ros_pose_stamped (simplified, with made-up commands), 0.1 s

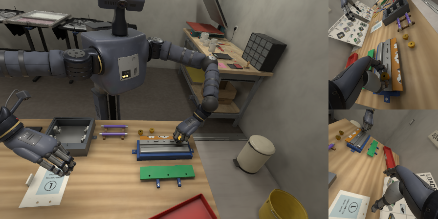R 330 -461 196, 0 0 -100, 80 60 0, 96, tips 15 -12 123, 21 106 124, 4 106 125, -13 107 122, -28 104 102. L 487 26 67, 0 1 -100, 29 96 1, 20, tips 14 -30 123, 24 -65 125, 6 -65 124, -10 -40 63, -21 -39 57. Base. Camera 733 -496 670, -46 64 -61, 74 66 13
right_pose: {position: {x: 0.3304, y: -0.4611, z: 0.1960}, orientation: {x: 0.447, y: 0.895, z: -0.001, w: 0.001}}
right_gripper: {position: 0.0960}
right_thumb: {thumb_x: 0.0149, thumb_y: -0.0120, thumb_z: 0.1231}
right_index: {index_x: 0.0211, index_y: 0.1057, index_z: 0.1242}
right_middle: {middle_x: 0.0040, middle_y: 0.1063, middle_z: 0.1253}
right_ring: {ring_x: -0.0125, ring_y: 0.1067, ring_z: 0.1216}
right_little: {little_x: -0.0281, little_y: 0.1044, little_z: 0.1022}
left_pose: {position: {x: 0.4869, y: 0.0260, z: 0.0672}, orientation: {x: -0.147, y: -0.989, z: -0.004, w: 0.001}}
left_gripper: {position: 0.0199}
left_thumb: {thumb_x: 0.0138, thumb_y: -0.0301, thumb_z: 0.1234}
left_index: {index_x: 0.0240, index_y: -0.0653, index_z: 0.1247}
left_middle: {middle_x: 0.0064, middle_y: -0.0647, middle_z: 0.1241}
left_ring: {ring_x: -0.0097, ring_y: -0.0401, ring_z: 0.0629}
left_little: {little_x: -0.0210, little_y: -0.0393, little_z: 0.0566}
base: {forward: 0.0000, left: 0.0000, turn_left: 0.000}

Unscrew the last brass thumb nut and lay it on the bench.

right_pose: {position: {x: 0.3296, y: -0.4610, z: 0.1963}, orientation: {x: 0.447, y: 0.895, z: -0.001, w: 0.002}}
left_pose: {position: {x: 0.4861, y: 0.0260, z: 0.0679}, orientation: {x: 0.031, y: -1.000, z: -0.004, w: -0.003}}
left_gripper: {position: 0.0053}
left_thumb: {thumb_x: 0.0158, thumb_y: -0.0362, thumb_z: 0.1224}
left_index: {index_x: 0.0232, index_y: -0.0607, index_z: 0.1235}
left_middle: {middle_x: 0.0063, middle_y: -0.0619, middle_z: 0.1233}
left_ring: {ring_x: -0.0097, ring_y: -0.0402, ring_z: 0.0605}
left_little: {little_x: -0.0204, little_y: -0.0403, little_z: 0.0550}
